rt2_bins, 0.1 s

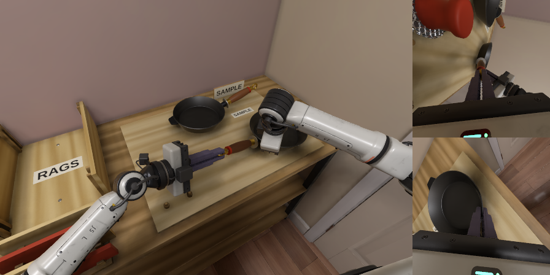R 506 -359 39, 24 -36 -90, -73 55 -41, 5. L 492 -159 88, 32 -91 -26, 43 -10 90, 5. Head -16 46. Camera 147 -21 541, 67 -19 -72, -27 -96 0

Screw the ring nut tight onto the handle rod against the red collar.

0 128 128 128 128 128 128 255 128 127 128 128 128 128 255 128 128
